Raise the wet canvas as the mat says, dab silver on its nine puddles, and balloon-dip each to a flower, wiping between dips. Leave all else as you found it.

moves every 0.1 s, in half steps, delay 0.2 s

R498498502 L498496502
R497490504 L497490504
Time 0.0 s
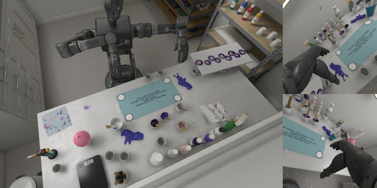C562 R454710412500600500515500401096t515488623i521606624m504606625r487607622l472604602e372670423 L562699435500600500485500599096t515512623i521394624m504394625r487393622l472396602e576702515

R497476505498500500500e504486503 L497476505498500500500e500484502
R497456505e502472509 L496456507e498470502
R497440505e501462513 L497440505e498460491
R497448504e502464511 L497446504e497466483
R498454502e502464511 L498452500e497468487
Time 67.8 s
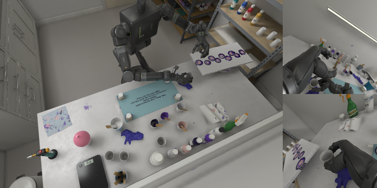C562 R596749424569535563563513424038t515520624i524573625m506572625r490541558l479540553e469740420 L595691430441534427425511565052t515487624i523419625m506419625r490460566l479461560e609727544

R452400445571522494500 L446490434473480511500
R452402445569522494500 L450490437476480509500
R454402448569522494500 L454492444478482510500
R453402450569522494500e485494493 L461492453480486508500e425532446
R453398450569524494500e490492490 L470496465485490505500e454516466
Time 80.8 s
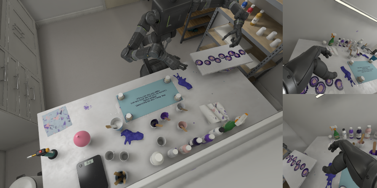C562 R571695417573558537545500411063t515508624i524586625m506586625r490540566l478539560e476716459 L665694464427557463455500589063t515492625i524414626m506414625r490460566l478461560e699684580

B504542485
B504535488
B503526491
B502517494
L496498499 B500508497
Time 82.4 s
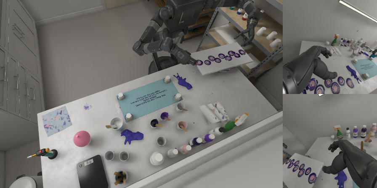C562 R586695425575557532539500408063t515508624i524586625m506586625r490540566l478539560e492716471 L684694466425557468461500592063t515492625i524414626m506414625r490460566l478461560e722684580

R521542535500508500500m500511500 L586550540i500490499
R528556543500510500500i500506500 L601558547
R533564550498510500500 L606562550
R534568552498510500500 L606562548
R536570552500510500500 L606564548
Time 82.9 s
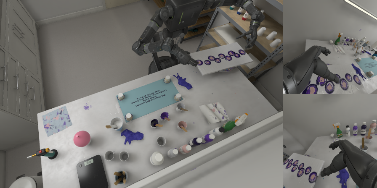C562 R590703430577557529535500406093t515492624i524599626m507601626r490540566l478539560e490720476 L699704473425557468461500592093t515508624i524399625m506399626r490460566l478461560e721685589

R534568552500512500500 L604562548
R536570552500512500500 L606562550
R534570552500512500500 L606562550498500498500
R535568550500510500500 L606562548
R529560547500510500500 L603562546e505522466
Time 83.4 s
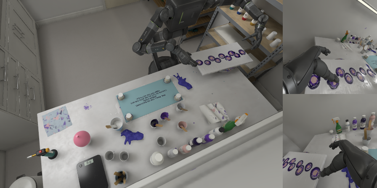C562 R600721444579558520525499403094t515492624i524601626m507601626r490540566l478539560e492734486 L727720486424557468461500592094t515508624i524399625m506399626r490460566l478461560e720687593

R526552540498508500500 L595558542
R519540528498506500500 L575544534
R512528519500504500500 L552530525
L526514513
R500504502 L509504504
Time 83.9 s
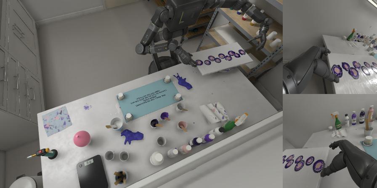C562 R607733453581557515519499402094t515492624i524601626m507601626r490540566l478539560e497743495 L748733495425557467461501592094t515508624i524399625m506399626r490460566l478461560e721692585

hold
R498500500
hold
hold
hold
R496500497 L496498497
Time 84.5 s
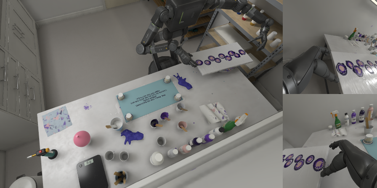C562 R607735454581558514518499402094t515492624i524601626m507601626r490540566l478539560e498745496 L752735497425557467461501592094t515508624i524399625m506399626r490460566l478461560e721694583

hold
hold
hold
R496520499 L498518500e496518497
R496544499 L496542499e496532491
R496578499 L496576499e490550482
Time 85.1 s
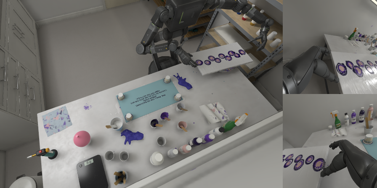C562 R607736454581557514518499402094t515492624i524601626m507601626r490540566l478539560e498745497 L752736497425558467461501592094t515508624i524399625m506399626r490460566l478461560e721694582

R498592500 L496592497e486564470
R500596500 L492596498e482568468
R505584503 L486584497e481562476
R523560507 L471558492e484546501
R542542513 L454540486e485534523
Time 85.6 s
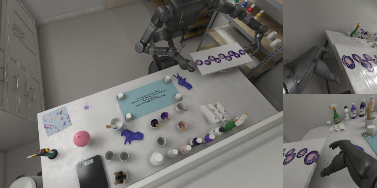C562 R607754454581558514518499402094t515492624i524601626m507601626r490540566l478539560e495747505 L751754496425557467461501592094t515508624i524399625m506399626r490460566l478461560e719706578

R556524518 L442524482
R560514518 L439514481
R550504514 L448502485e495504536
R537494510 L462492488e494502527
R517488506 L477486493
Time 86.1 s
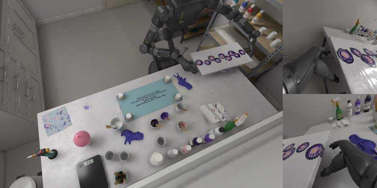C562 R618763457581557514518499402094t515492624i524601626m507601626r490540566l478539560e505754510 L740763493425558467461501592094t515508624i524399625m506399626r490460566l478461560e716713582

R505488503 L489486496
R500490500 L496488499
R498492498 L498490498
R498488498 L498486498
R498484500 L498482500i500500501
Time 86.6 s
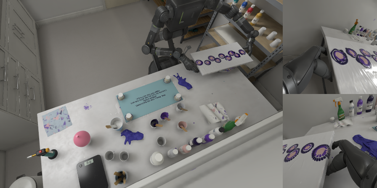C562 R622761458581558514518499402094t515492624i524601626m507601626r490540566l478539560e511756510 L736761492425558467461501592094t515508624i524399625m506399626r490460566l478461560e716712586

R498472500 L498472500
R498462500 L498462500
R498448500 L498448500
R498440500 L496438499t501499500i501501500
R495432495t502501500 L493432494i501501500
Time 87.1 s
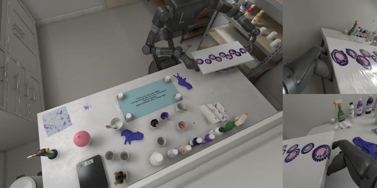C562 R622755458581557514518499402094t514492624i523601626m507601626r490540566l478539560e511756509 L736755492425557467461501592094t514508624i523398626m506399626r490460566l478461560e716710588

R490434488 L488432487
R479440475i501501500 L479438475t501501500
R467450463 L467448463i502500500
R452462445t502499500 L452462445t502501500
R444472433 L442470433
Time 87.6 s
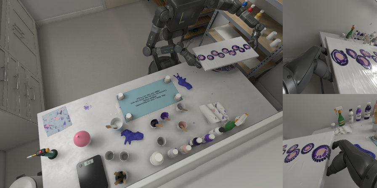C562 R620741455581557514518499402093t515493624i523602625m507601626r490540566l478539560e513754501 L734741489425557467461501592093t515507624i523399626m506399626r490460566l478461560e718703590

R436480424t502499500i501499500e443452460 L434478423i501499500
R433482419 L431480418
R429484416 L429482418e502514451
R431482418 L429484418e501512447
R433482421i500500499 L431482420i500501500
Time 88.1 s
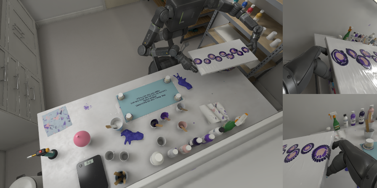C562 R604735436581557514518499402094t515492624i524601626m507601626r490540566l478539560e499742491 L718735470425557468461501592094t515508624i524398625m506399626r490460566l478461560e719706581

R436484424 L434484423
R442486433 L442484433
R452488445 L452488445t501500500i500500499
R465490462i501501500 L465490462
R476492477 L476492477
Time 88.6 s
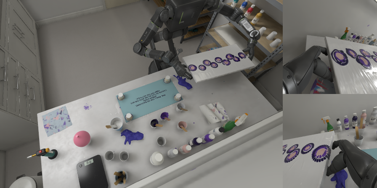C562 R591732420581557514518499402093t515492624i524600625m507601626r490540566l478539560e492734487 L705732454425557468461501592093t515508624i524399626m506399626r490460566l478461560e718709570

R488494489 L488494489i500499500
Ri500501501 Lt500500501i500499500
Li500499500
hold
Lt500501500
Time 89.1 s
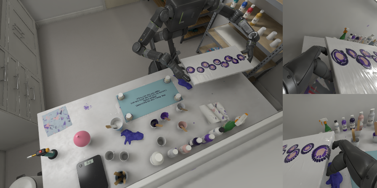C562 R587731415581557514518499402095t515492624i524603625m507601626r490540566l478539560e490731485 L701731450425557467461501592093t515507624i523399625m506399626r490460566l478461560e717710565

Rt501500500i501498500 Li501499500
B500498500
L498496502 B500497500
Ri501502499 Lt501500500i501500501 B500495500
Ri501504498 B500494500
Ri501505497 Li501501501 B500492500
